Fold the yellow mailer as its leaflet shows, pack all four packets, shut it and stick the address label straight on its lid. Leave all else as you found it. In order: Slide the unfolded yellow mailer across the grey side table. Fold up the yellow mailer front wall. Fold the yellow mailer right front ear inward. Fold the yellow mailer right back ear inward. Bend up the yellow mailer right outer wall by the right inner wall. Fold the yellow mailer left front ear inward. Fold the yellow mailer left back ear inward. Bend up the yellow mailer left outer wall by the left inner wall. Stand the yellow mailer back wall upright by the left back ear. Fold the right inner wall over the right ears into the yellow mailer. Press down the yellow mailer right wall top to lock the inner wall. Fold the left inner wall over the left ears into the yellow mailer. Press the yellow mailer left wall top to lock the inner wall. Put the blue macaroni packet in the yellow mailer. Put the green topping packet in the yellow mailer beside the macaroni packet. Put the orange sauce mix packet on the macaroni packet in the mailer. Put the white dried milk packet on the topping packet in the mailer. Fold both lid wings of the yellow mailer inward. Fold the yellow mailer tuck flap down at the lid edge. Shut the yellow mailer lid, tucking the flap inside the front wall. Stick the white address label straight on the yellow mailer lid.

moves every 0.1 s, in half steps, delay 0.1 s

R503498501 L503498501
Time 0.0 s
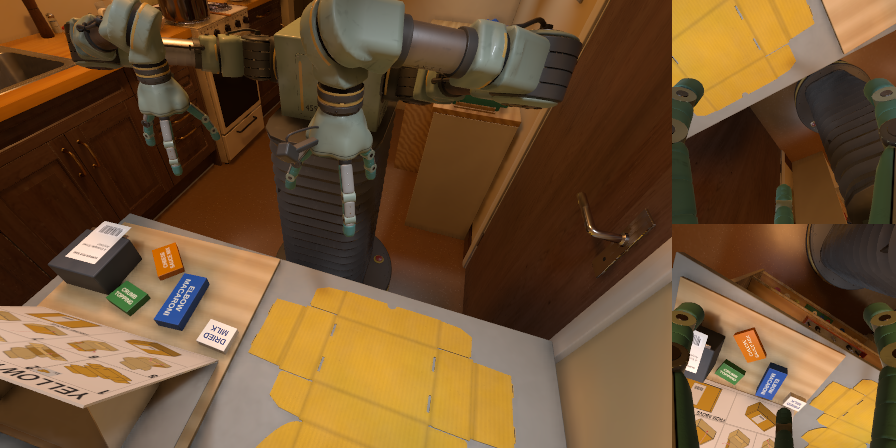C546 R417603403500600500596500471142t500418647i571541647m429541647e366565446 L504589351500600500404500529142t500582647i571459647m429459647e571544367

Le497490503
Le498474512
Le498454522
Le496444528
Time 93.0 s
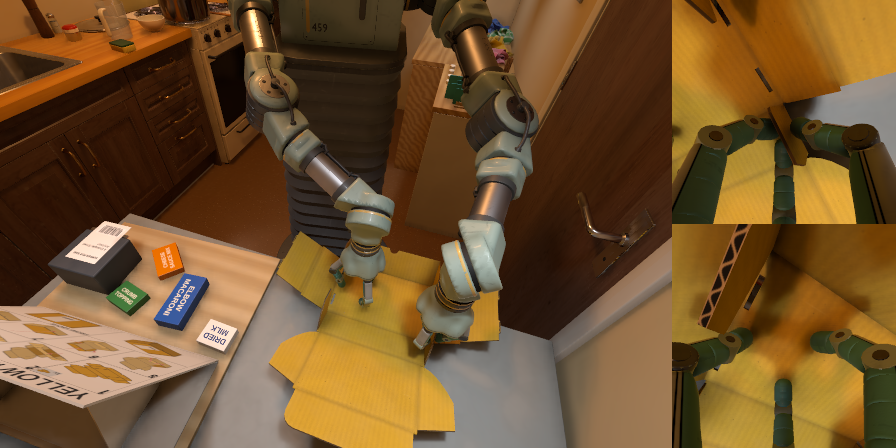C546 R518662352499600500596501471056t500461646i529518645m470517645e472572395 L551652319501600504595500469009t500514644i510495643m490494643e575572380

Lt500502501i502499502m498499502
Lt500493497i492505496m508505496
Lt500497501i499501501m501501501
Lt500497499i496502498m504502498
Lt500490495i488507493m511507493
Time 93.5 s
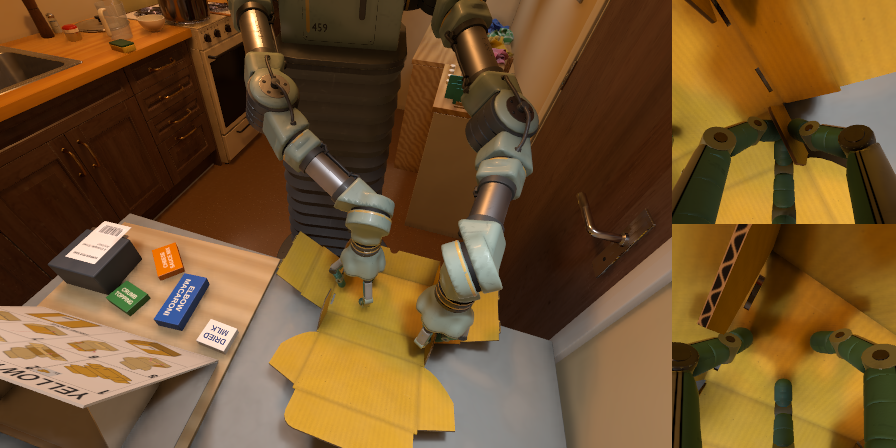C546 R518662352499600500596501471056t500461646i529518645m470517645e472572395 L551652319501600504595500469005t500512644i508496643m492495643e575572380

Lt500483489i479512484m520512484
Lt500483490i481511485
Lt500483489i481511484m519512484
Lt500482489i479512483m521512483
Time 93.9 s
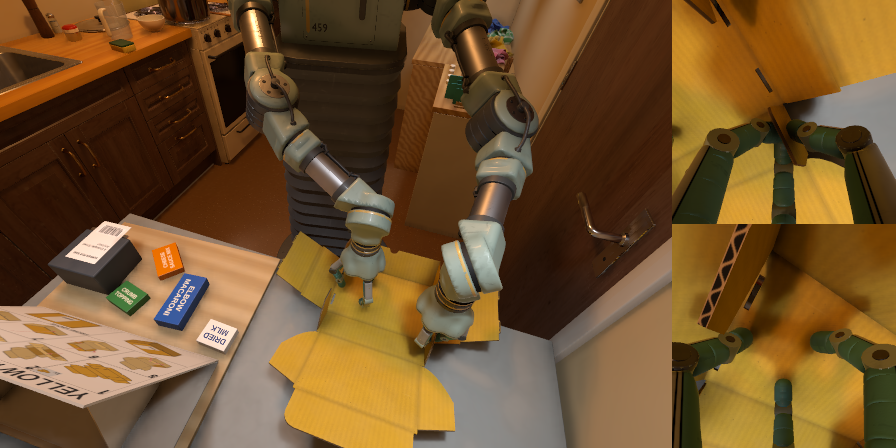C546 R518662352499600500596501471056t500461646i529518645m470517645e472572395 L551652319501600504595500469000t500510644i505497643m494496642e575573380

hold
L499496503498500501500
L503496512490498502500
L506496526481496506500
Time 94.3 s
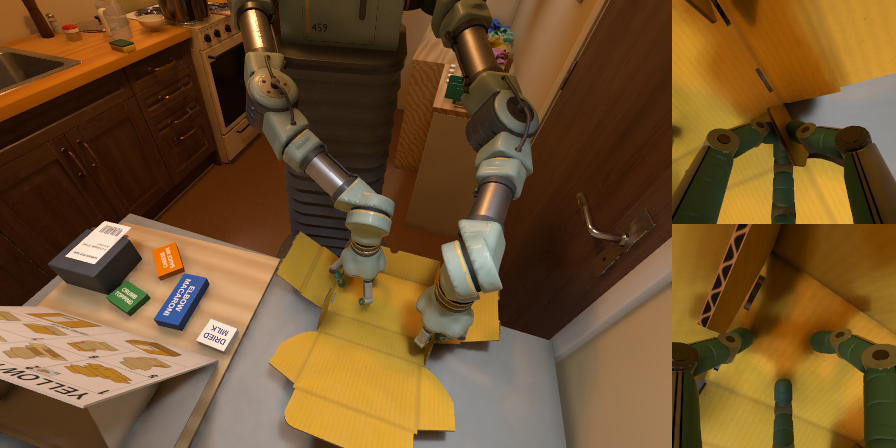C546 R518662352499600500596501471056t500461646i529518645m470517645e472572395 L551652319501600504595500469000t500510644i505496642m495496642e575573380

L509498537475494508500
L510500546473492509500
L509506548478490509500
L508510546483490507500
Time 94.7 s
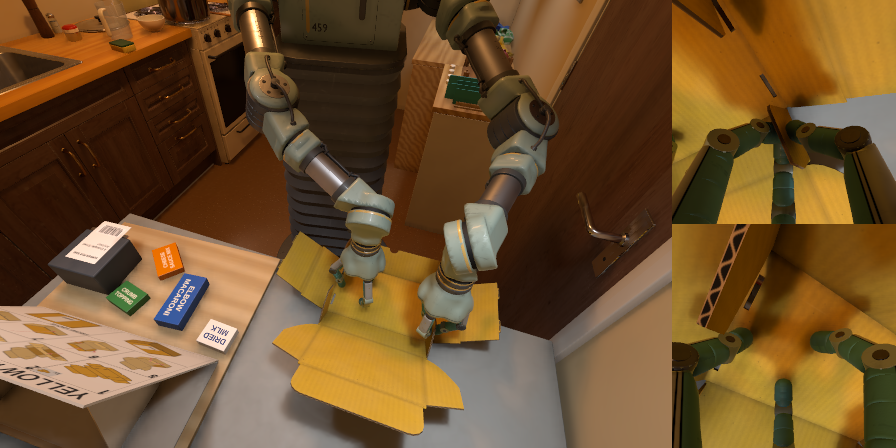C546 R518662352499600500596501471056t500461646i529517645m470517645e472572395 L552652323498600493596500472000t500510644i505496642m495496642e589576386

L507516545488488507500
L507522543492490506500
L506528536495492504500
L505532528501494502500m520512484
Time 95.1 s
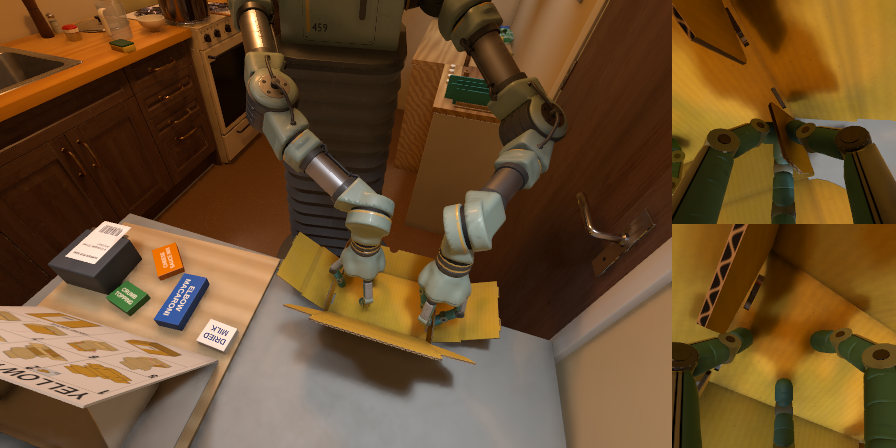C546 R518662352499600500596501472056t500461646i530517645m470517645e472572395 L553653328495599484597501477000t500510644i505497642m495496642e598580393

R494518507 L503534518506496500500
R494516507 L501536513510498498500
R494482507e482482488 L499538507512500497500
R496438506e460450471 L500540504512500497500t500483490m520513484
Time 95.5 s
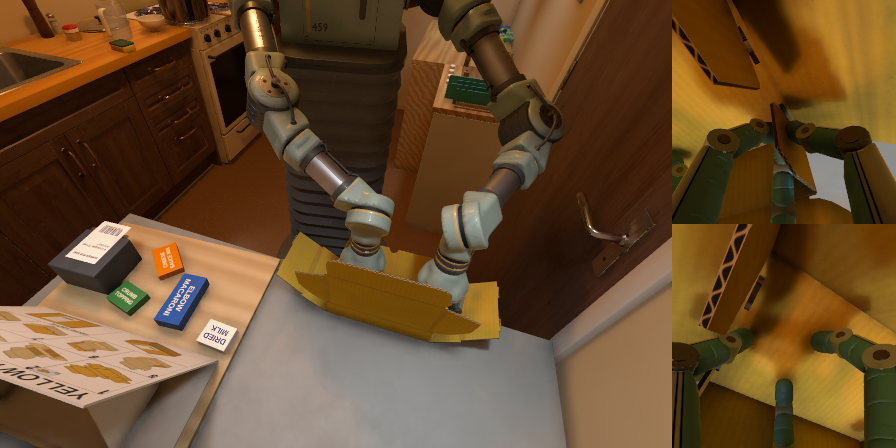C546 R518662352499600500596501472056t500461646i530518645m470517645e472572395 L554656332495598483598502479000t500509643i505496642m495496642e599582395

R492398507e441422457 L498534501509500496500
R489370509t500498500i503502500m497502500e432404454
R473376524494502496500t500497500i504502500m497502500
R461394536488506492500t500498500i503501500m498501500 L500520506506500498500
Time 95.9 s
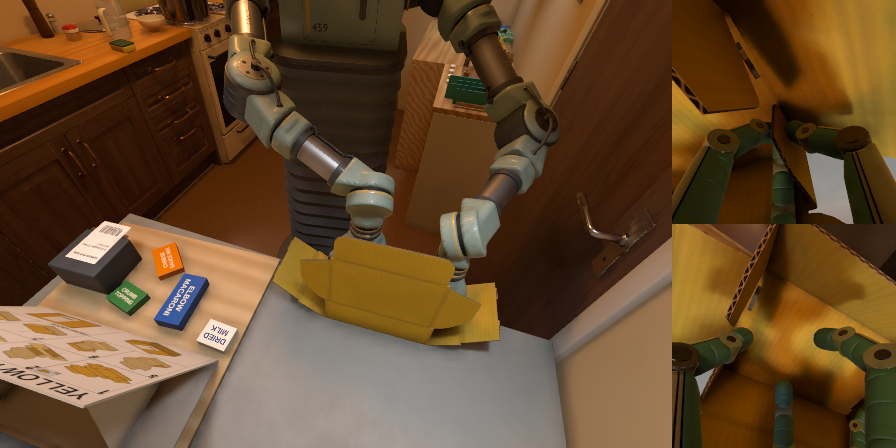C546 R518649353500600500596500471062t500460647i534520647m466520647e465564390 L554659332496599487598502480000t500509643i505496642m495496642e597583394

R442420549482508488500t500496500i505502500m496502500
R428440562479510485500t500498500i502501500m498501500
R420454574475510482500t500494500i505503500m494503500
R416460580475512480500t500498500i502501500m498501500
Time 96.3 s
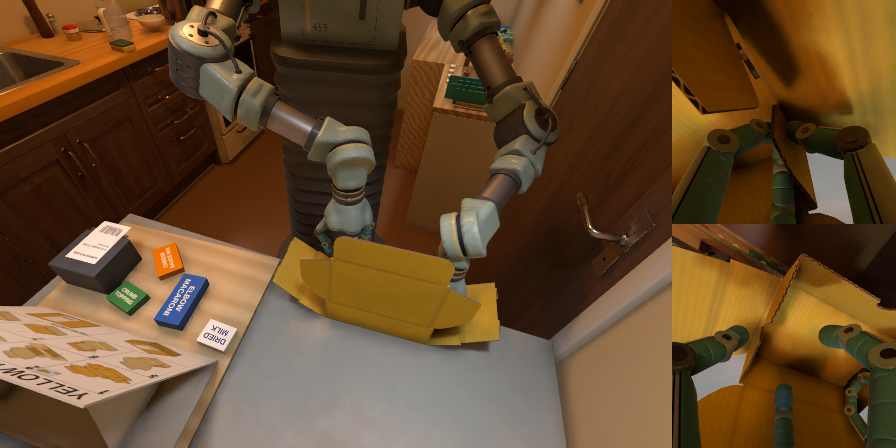C546 R509637360505599490594492468070t500457647i537521647m463521647e448551386 L554659332496599487598502479000t500509643i505496642m495496642e597583394

R417464582475512480500t500493500i506504500m494504500
R417464582475512480500t500498500i502502500m498501500
R417468582475512480500t500492500i507504500m493504500
R416472580475512480500t500498500i502501500m498501500
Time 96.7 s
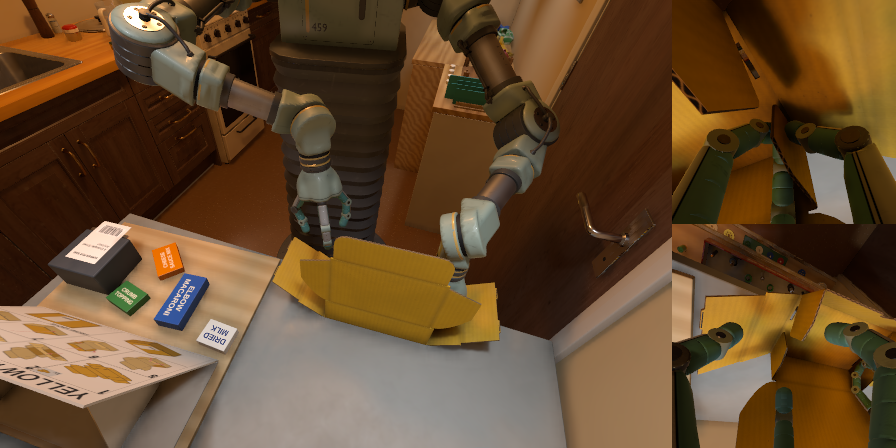C546 R498632369513596477591479465080t500452647i542524647m458524647e427547388 L554659332496599487598502479000t500509643i505496642m495496642e597583394

R415488578478510483500t500494500i505503500m495503500
R412506575481508486500
R410532571488506492500i503502500m497502500
R409556568
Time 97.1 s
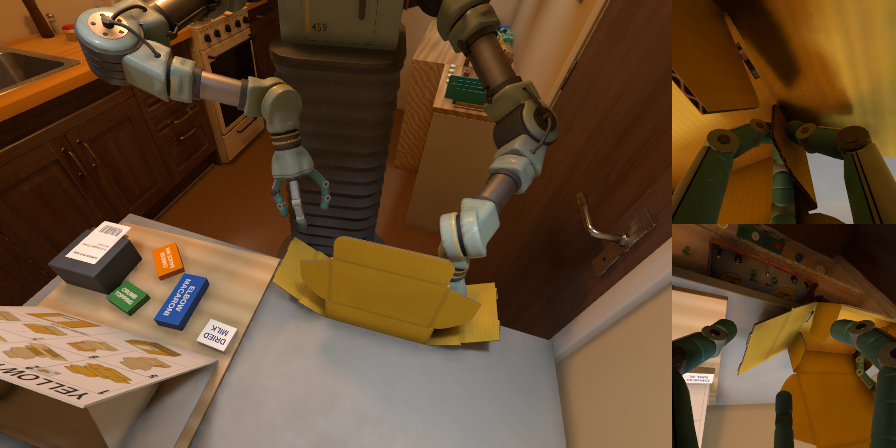C546 R484630382521591464586466463092t500445647i547527647m453527647e409551396 L554659332496599487598502479000t500509643i505496642m495496642e597583394

R418574559
R430586550
R452590537e464560556
R470594523e485556538
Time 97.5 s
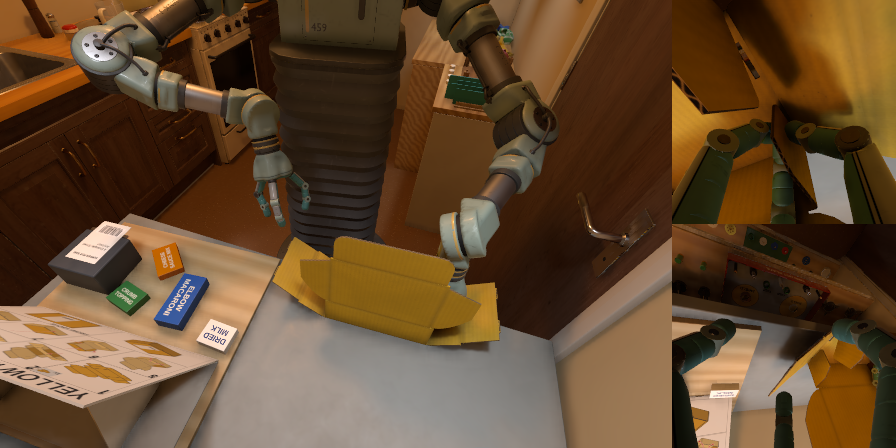C546 R472641390521590462585464463094t500445647i547527647m453527647e395560408 L554659332496599487598501479000t500509643i505496642m495496642e597583394

R487594512e504556524
R497592503e514556518
R503572501e515544511
Re511526506
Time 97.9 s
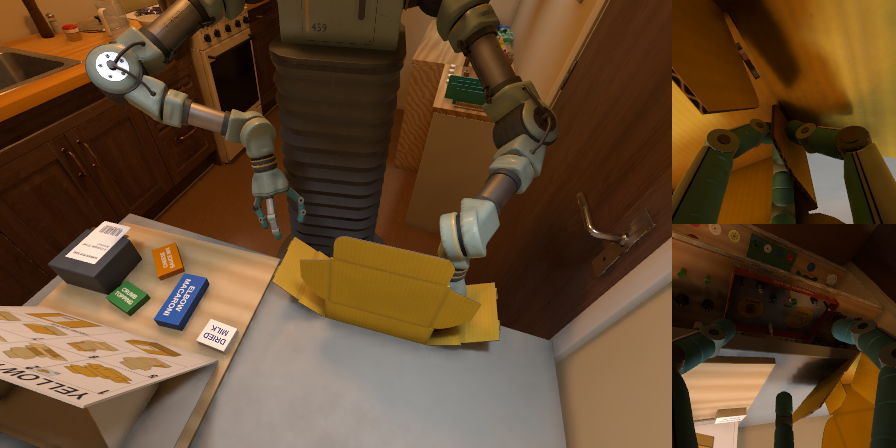C546 R469655392521590462586464463094t500445647i547527647m453527647e394569413 L554659332496599487598502479000t500509643i505496642m495496642e597583394

hold
hold
hold
hold
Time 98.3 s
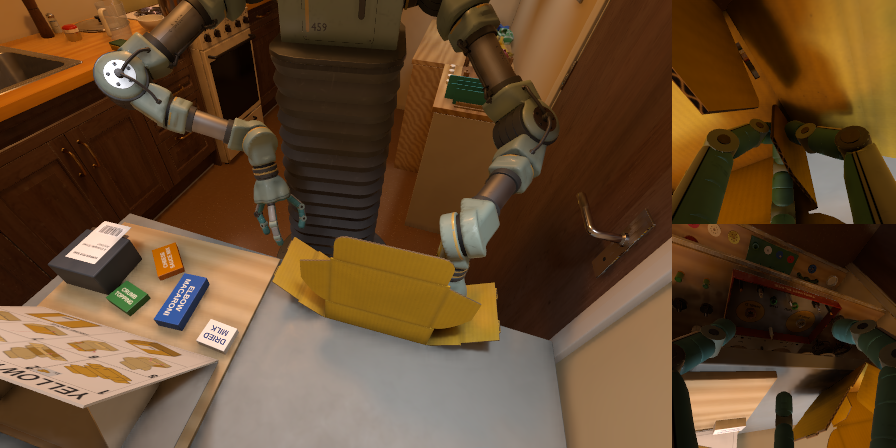C546 R469659392521590462586464463094t500445647i547527647m453527647e395573414 L554659332496599487598501479000t500509643i505496642m495496642e597583394

hold
hold
R502500499
hold
R504500498
hold
R502498499
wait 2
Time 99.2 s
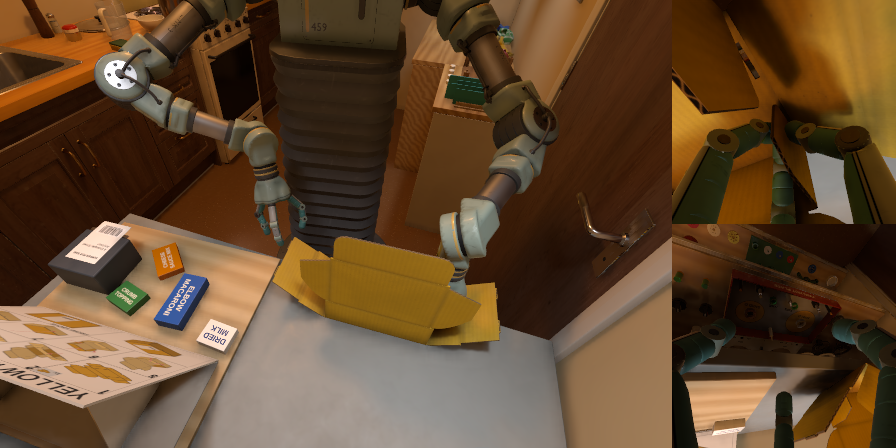C546 R470659392521590462586464463094t500445647i547527647m453527647e396573414 L554659332496599487598501479000t500509643i505496642m495496642e597583394

R517496484500498500500 L500520506512500497500
R534494467500496500500 L500520504517500495500
R549492452500494500500 L499520503523500493500
R554490448500492500500 L499520503525500492500
R555480454e549480452 L500520504521500494500
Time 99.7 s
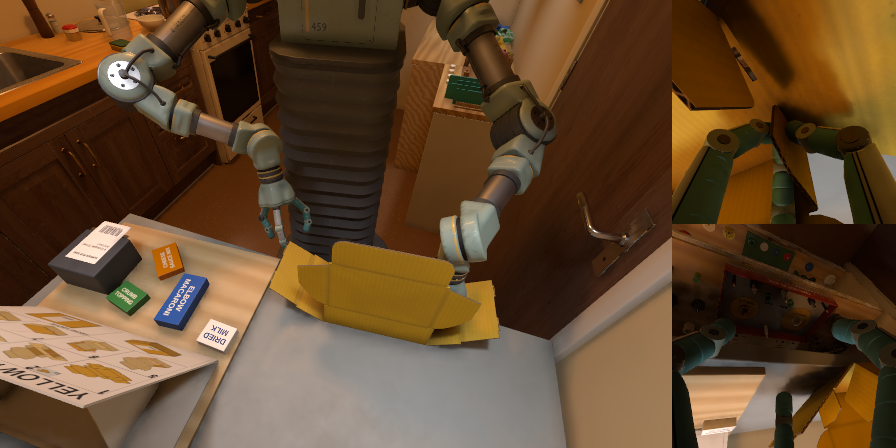C546 R474658388522590462586464465094t500445647i547527647m453527647e399572411 L554659332497600492598501479000t500509643i505496642m495496642e595582392

R554470463498496501500t500497500i503502500m497502500e548480454
R557464475492502506500e555494460
R560464482482510509500t500497500i503502500m497502500e567516468
R563470485476516514500t500498500i502501500m498501500
